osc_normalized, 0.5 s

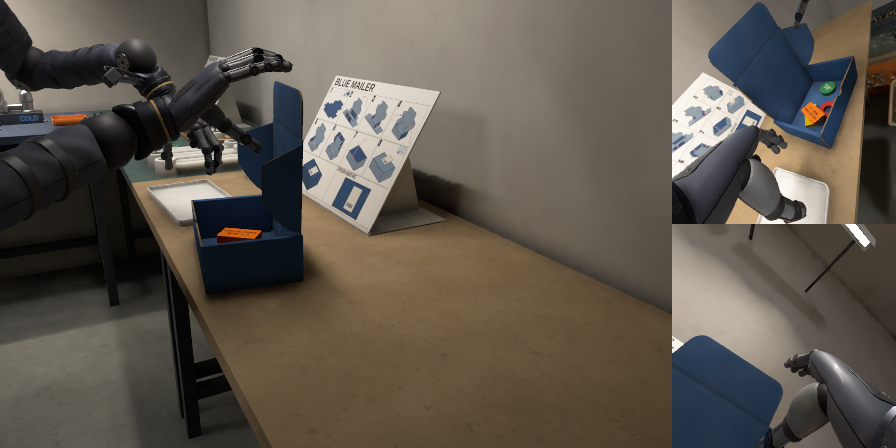R 521 -111 1069, 94 8 -34, 34 2 94, 96, tips 15 -13 123, 21 106 124, 4 107 125, -13 107 122, -28 105 102. L 433 174 924, 0 1 -100, -80 61 0, 78, tips 15 0 124, 24 -93 125, 7 -93 126, -10 -41 66, -21 -39 60. Base. Camera 343 -860 1170, 33 88 -34, 94 -35 1

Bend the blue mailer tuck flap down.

[0.264, 0.396, -0.083, -0.018, 0.200, -0.092, -1.00, 0.000, 0.000, 0.000, 0.000, 0.000, 0.000, 0.000, 0.000, 0.000, 0.000, 0.000, 0.000, 0.000, 0.000, 0.000, 0.000, 0.000, 0.000, 0.000, 0.000, 0.000, -0.62, 0.000, 0.000, 0.000, 0.000, 0.000, 0.000, 0.000, 0.000, 0.000, 0.000, 0.000, 0.000, 0.000, 0.000, 0.000, 0.000, 0.000, 0.000]
